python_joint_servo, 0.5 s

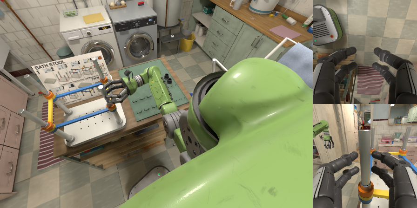R joints 21 -15 75 34 138 -131 51, 511 -103 314, 13 99 -1, 99 -13 0, 26, tips 18 -21 146, 18 22 146, -18 22 146, -18 -21 146. L joints 78 -25 88 46 53 -138 -130, 163 585 162, 0 0 -100, 26 97 0, 34, tips 18 25 146, 18 -25 146, -18 -25 147, -18 25 147. Torso joints 804. Base. Head -40 57. Camera 85 -44 798, 41 -35 -84, -65 -76 0
right.servo_j([0.372, -0.267, 1.309, 0.588, 2.404, -2.278, 0.882])
right.gripper.move(0.026)
right.move_thumb(0.018, -0.021, 0.146)
right.move_index(0.018, 0.022, 0.146)
right.move_middle(-0.018, 0.022, 0.146)
right.move_ring(-0.018, -0.021, 0.146)
left.servo_j([1.361, -0.443, 1.533, 0.798, 0.918, -2.415, -2.271])
left.gripper.move(0.034)
left.move_thumb(0.018, 0.025, 0.146)
left.move_index(0.018, -0.025, 0.146)
left.move_middle(-0.018, -0.025, 0.147)
left.move_ring(-0.018, 0.025, 0.147)
torso.move(0.804)
base.move(0.000, 0.000, 0.000)
head.move(-0.703, 0.995)

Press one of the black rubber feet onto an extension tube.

right.servo_j([0.388, -0.264, 1.322, 0.586, 2.426, -2.304, 0.914])
right.gripper.move(0.031)
right.move_thumb(0.018, -0.023, 0.146)
right.move_index(0.018, 0.023, 0.146)
right.move_middle(-0.018, 0.023, 0.146)
right.move_ring(-0.018, -0.024, 0.147)
left.gripper.move(0.035)
left.move_thumb(0.018, 0.025, 0.147)
left.move_index(0.018, -0.025, 0.147)
